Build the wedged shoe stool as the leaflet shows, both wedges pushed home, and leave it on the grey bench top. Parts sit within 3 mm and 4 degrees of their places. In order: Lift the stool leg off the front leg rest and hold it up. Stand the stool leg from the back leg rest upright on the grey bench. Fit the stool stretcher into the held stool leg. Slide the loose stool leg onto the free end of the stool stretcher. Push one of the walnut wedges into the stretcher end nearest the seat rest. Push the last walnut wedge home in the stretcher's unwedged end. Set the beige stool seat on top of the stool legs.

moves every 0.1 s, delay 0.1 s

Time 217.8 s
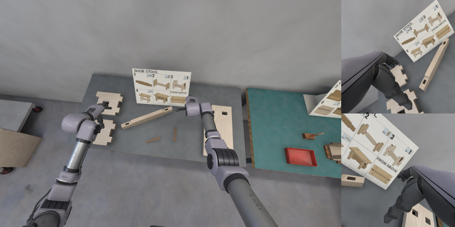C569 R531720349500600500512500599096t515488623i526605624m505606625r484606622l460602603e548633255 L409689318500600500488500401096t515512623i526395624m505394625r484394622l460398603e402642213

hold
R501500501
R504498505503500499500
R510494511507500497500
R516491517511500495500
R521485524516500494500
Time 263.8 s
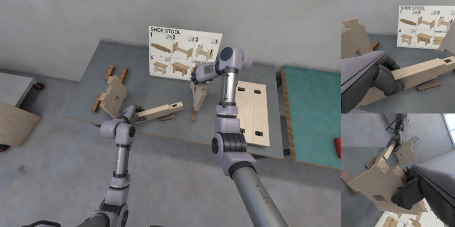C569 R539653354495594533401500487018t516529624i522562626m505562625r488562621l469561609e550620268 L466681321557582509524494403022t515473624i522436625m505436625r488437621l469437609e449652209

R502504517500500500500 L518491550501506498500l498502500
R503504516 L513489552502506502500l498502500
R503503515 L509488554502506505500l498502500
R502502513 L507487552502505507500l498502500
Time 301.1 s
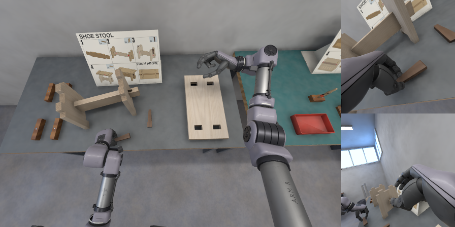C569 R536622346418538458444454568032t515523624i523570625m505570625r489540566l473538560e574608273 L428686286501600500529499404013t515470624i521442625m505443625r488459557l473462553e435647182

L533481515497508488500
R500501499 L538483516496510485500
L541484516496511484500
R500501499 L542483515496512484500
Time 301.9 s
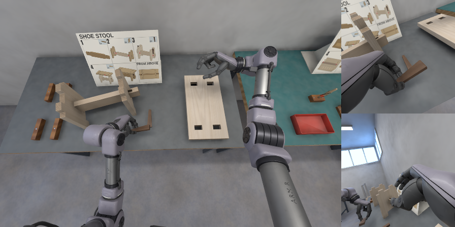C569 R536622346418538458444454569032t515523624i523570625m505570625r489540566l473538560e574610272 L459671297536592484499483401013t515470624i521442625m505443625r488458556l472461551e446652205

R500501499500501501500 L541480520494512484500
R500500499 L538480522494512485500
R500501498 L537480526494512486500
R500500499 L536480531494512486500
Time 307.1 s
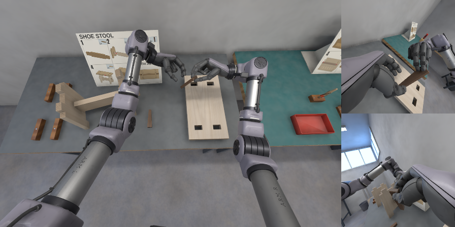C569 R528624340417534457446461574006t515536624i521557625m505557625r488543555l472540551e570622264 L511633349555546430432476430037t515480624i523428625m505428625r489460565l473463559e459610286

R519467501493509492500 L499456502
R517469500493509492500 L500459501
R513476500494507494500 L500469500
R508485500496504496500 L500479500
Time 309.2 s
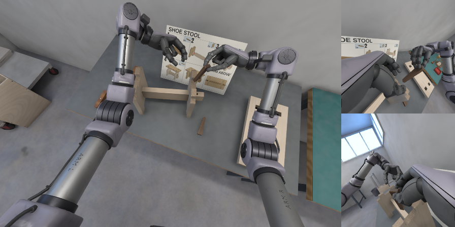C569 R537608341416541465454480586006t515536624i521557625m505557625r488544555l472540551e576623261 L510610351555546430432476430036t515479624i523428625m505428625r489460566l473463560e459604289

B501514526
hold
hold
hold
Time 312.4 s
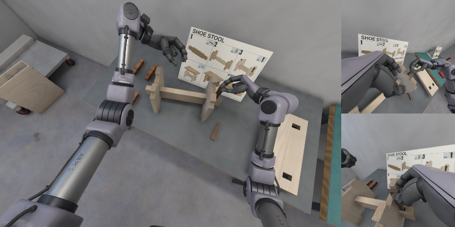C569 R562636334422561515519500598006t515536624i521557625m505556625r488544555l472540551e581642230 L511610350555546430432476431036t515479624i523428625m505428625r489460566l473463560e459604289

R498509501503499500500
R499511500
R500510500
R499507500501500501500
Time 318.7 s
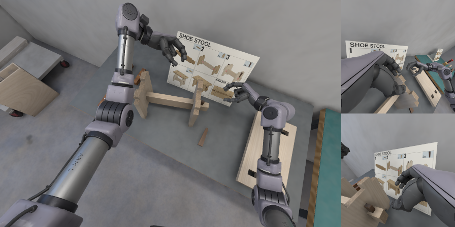C569 R569647332423562515515495599042t515518624i523576625m505576626r489540566l473538560e588642223 L510610350556546431432478430033t515477624i523429625m505428625r489460566l473463560e458605289

R496508477505488490500 L491502496510501495500t500502500i500499500m500500501r500500501
R495509476505486489500t500499500 L490502496510501494500r500500501l500500501
R494510477506486489500 L489503495511500494500i500499500
R492511479506486489500 L489503495511500494500
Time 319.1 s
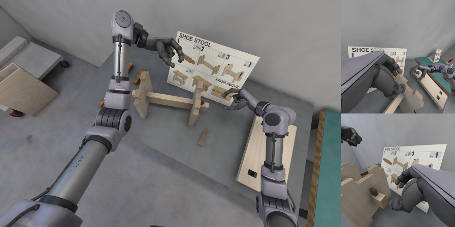C569 R567651323430571508498487599046t515516624i523578625m505578626r489540566l473538560e591642217 L507612349558551437430492429032t515476624i523430625m505429626r489460566l473462559e455611286

R491512481505486489500 L490503494511501494500
R490512483505486489500 L490503495510501494500
R490513484505486489500 L489502495510500494500
R489514483505486489500 L489502495510500494500
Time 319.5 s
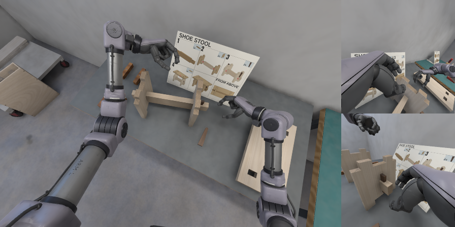C569 R564656314442581501476481595047t515516624i523578625m505578626r489540566l473538560e590644213 L503613347562556445430510429033t515477624i523429625m505429626r489460566l473462559e450618281

R489513484505486489500 L490503494510500495500
R489514485505486488500 L491503494510500495500
R490514485504485488500 L491502494511500494500
R491514484504485488500 L490502494511501494500
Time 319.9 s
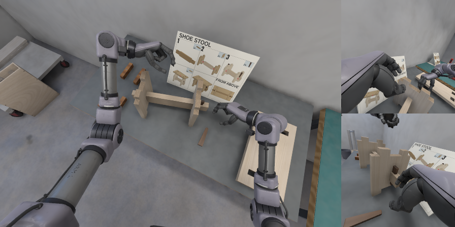C569 R560662308456590498454480587047t515516624i523578625m505578626r489540566l473538560e584646211 L499614345567558454431525432033t515477624i523429625m505429626r489460566l473462559e445624277

R492514485504486489500 L490502494510501495500
R492515487503486489500 L491502493510500495500
R492516488503485489500 L491503492510500495500
R491516489504485488500 L490503493510500495500
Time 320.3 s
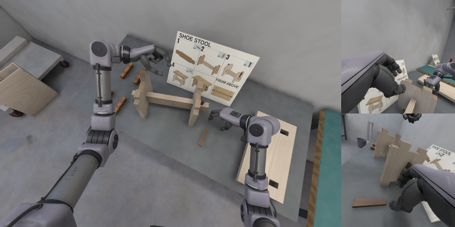C569 R557669301472596496435485574047t515516624i523578625m505578626r489540566l473538560e577649211 L495615343571560463433541437033t515477624i523429625m505429626r489460566l473462559e439629273

R490516491504485488500 L491502493510500495500
R489516493504485489500 L490503492511500495500
R488515495503486490500 L491502493510500495500
R489513496503488491500 L492502494509500495500
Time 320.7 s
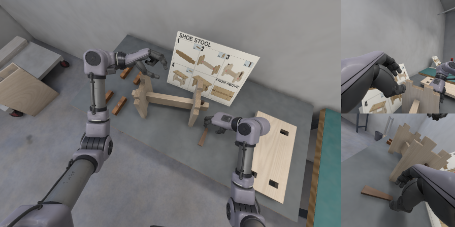C569 R554676298489599497418493557047t515516624i523578625m505578626r489540566l473538560e565651212 L491616340575560472437554445033t515477624i523429625m505429626r489460566l473462559e433633267

R491509497502491493500 L494501495507500497500
R494506498501494496500 L496500496504500498500
R497503499500496498500 L499500498
hold
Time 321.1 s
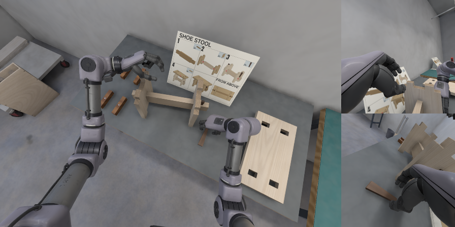C569 R551680296499600500411499545047t515516624i523578625m505578626r489540566l473538560e555652213 L489616338578559478440563451033t515477624i523429625m505429626r489460566l473462559e429634264

L500500501500500500500
hold
Rt500502500i500498500m500498500 L500500500
R500504500t500505500i500495500m500494500
R500509500
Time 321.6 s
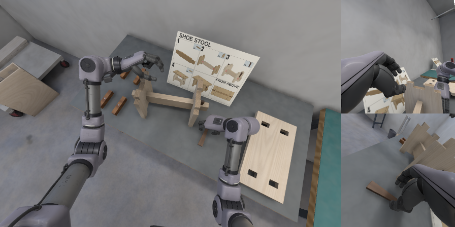C569 R550680296500600500410500544046t515516624i523578625m505577626r489540566l473538560e554652214 L488616338578558479440563451033t515477624i523429625m505429626r489460566l473462559e428635264

R500515500t500505500i499495500m500494500
R500519500t500504500i499495500m500494500
R500519500t500504500i499495500m500494500
R500516500501501499500t500504500i499494500m500494500
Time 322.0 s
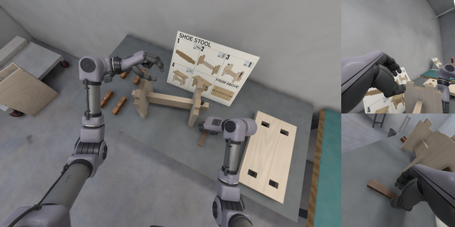C569 R550686296500600499410500544034t515522624i523571626m505570626r489540566l473538560e554652213 L488616338578558479440563451033t515477624i523429625m505429626r489460566l473462559e428635264

R500512500t500504500i499494500m500494500
R500508500t500504500i499494500m500494500
R500504500t500504500i499494500m500494500
Rt500505500i499494500m500494500
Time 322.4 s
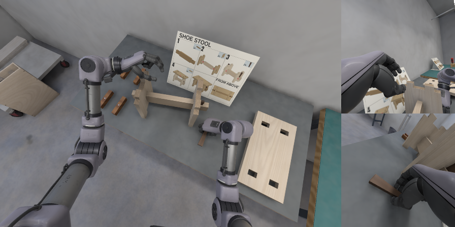C569 R550691296500600500410500544022t515526624i522564626m505562626r489540566l473538560e553652212 L488616338578558478440563451033t515477624i523429625m505429626r489460566l473462559e428635264

R500500500t500505500i499494500m500494500
Rt499500500i499494500m500498499
Rt500505499i500497499m500497498
Rt501512496i500495497m500495496r500500498l500500498
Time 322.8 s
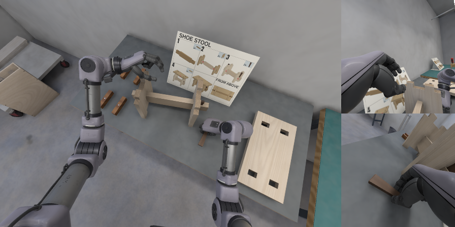C569 R550691296500600500410500545015t515528625i521559626m505557626r489540566l473538560e553652212 L488616338578558479440563451033t515477624i523429625m505429626r489460566l473462559e428635264

Rt502520494i500493497m500492497r500500497
Ri499492497m500492497l500500497
Ri499491497r500500497
Rm500491496r500500497l500500498
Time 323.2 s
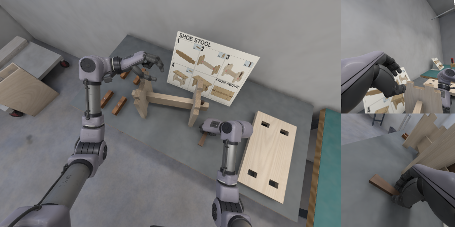C569 R550691296500600500410500545013t515530624i521559626m505557626r489540563l473538557e553652212 L488616338578558478440563451033t515477624i523429625m505429626r489460566l473462559e428635264

R500499500l500500498
R500496500r500500497l500500498
R500492500
R501484501500500501500r500501497l500501498
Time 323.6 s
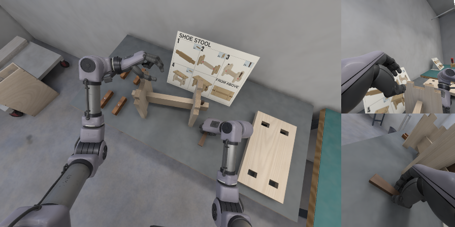C569 R550691296500600500410500545012t515530624i521559626m505557626r489540560l473538555e553652212 L488616338578558478440563451033t515477624i523429625m505429626r489460566l473462559e428635264

R502477502499500502500
R505468505498501503500 L500501500
R507461509497502504500r500501498l500501498
R509455513496504507500 L501501500
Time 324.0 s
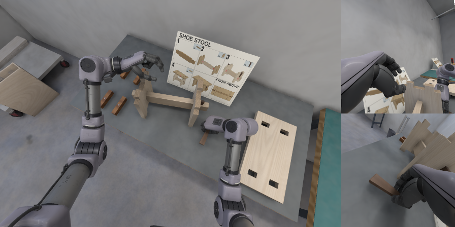C569 R551682297498600499411499545012t515530624i521558626m505557626r488541557l473539553e556651214 L488616338578558479440563451033t515477624i523429625m505429626r489460566l473462559e428635264

R510452515496505509500 L501501500
R508451517495505510500
R504451519495504510500 L500502500499500499500
R499452523495504511500 L500502500
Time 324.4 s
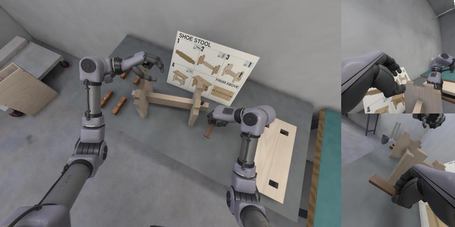C569 R554662303487599494414492551012t515530624i521558626m505557626r488542556l472539551e569648223 L489617338578558478440563451033t515477624i523429625m505429626r489460566l473462559e428635264

R495454525495504512500
R491457527494505513500 L500501499
R487459530494505513500 L500501500
R480463531494504513500 L500501500499500500500
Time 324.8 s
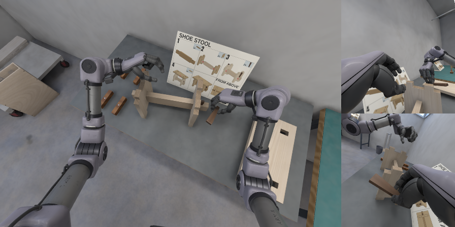C569 R552643313471595488420482557012t515530624i521558626m505557626r488542556l472539551e576641237 L489617338579557478440563450033t515477624i523429625m505429626r489460566l473462559e428635263

R475468531493504512500 L500501500
R469474531490503511500 L500502499
R464482532488502510500 L500502500
R459492531487501509500 L500502500499500500500
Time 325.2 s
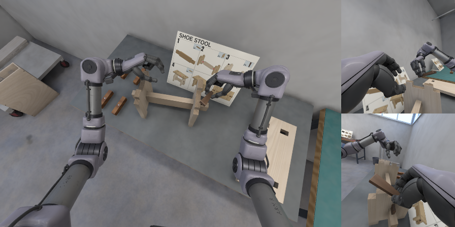C569 R542629325454586479426476564012t515530624i521558626m505557626r488542556l472539551e570633252 L489618338579557478440563450033t515477624i523429625m505429626r489460566l473462559e429635263

R456501529486501507500 L500502500
R457511526486501505500 L500502499
R457518524485500504500 L501502499
R460522521486500504500 L501502500499500499500
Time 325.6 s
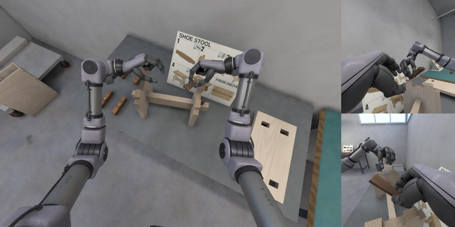C569 R524628337445575463429482568012t515530624i521558626m505557626r488542556l472539551e557624264 L489619338579557477440562449033t515477624i523429625m505429626r489460566l473462559e429635263

R464523516488500503500
R473520511491501502500
R482514506494501501500 L500501499
R492508503
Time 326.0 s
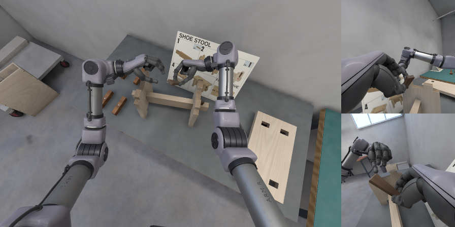C569 R509636343442563449429491570012t515530624i521558626m505557626r488542556l472539551e549615271 L489619338579556477441562449033t515477624i523429625m505429626r489460566l473462559e429636263

hold
hold
hold
L503501500499500500500t500499500i500501500m500503499
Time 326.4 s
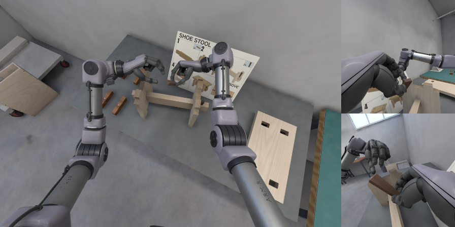C569 R507637344441562448430493571012t515530624i521558626m505557626r488542556l472539551e548614272 L489620338579556476441562449033t515477624i523429625m505429626r489460566l473462559e429636262

L506504499498500500500t500496500i500504500m500506499
L510507497497500499500
L513509496496500499500t500496500i500504500m500505500
L514509496t500497500i500504500m500504500
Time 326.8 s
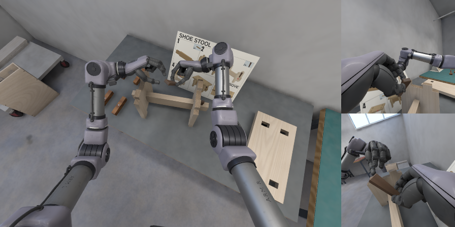C569 R507637344441562448430493571012t515530624i521558626m505557626r488542556l472539551e548614272 L492621337580555475441561447026t515474624i522432625m505434625r489460566l473462559e431637262

L513508497t500497500i500504500m500504500
L509507498t500497500i500504500m500505500
L506505498t500496500i500504500m500504500
Li500504500m500505500
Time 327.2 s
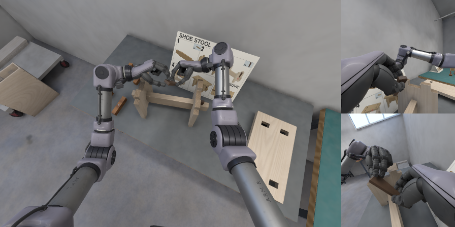C569 R507638344441562448430493571012t515530624i521558626m505557626r488542556l472539551e548614272 L497624336580554474442560446018t515471624i522437625m505439625r489460566l473462559e436638260

L501500499t500496500i500505500m500505500
Lt500496500i500505500m500505500
Lt500501500i500505500m500499500
Li500505500
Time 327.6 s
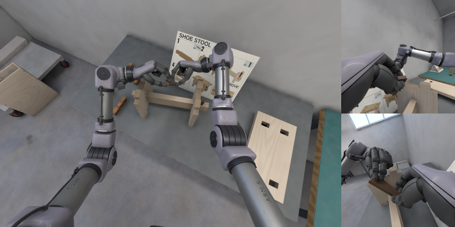C569 R507638344441562448430493571012t515530624i521558626m505557626r488542556l472539551e548614272 L498625335580554474442560446010t515468625i521442625m505443626r489460566l473462559e437639259

Lt500493498i500502499m500504498
Lt502480494i499507497m500511496r500500497l500500498
Lt503469488i499512494m500515493
Rt502513496i499493497m500494497r500501500l500501500 Lt504469486i499515493m500516492r500500497l500500497
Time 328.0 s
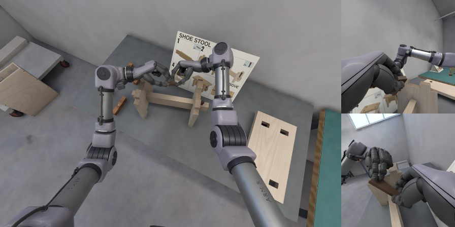C569 R507638344441563448430493571012t515530624i521558626m505557626r488542556l472539551e548614272 L498625335580554474442560446008t515467624i521444625m505444625r489460566l473462559e437639259

Rt501505499i500498499m500498499r500501500 Lr500500497
R500500501499500501500t500499500i500501500m500501500r500499500l500499500 Lr500500497l500500498
Rr500499500l500499500 Lt504471487r500500497l500500498
R501499500500500500500i500501500m500501500 Lr500500497l500500498
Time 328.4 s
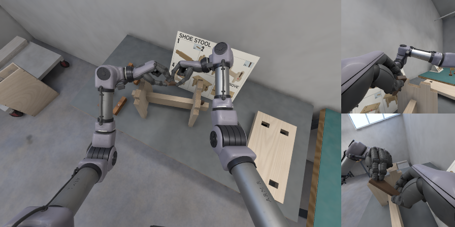C569 R507638344441562448430493571014t515529625i522559625m505558626r488543556l472540551e548614272 L498625335580554474442560446006t514465624i521444625m505444625r489460561l473462556e437639260

Rt500499500i500501500m500501500
R500500500t500497500i500503500m500503500 Lr500499497l500499498
R502498502t500494500i501508500m500508500r500499503l500499502
R505495505t500492500i501511500m500512500r500499505l500499505
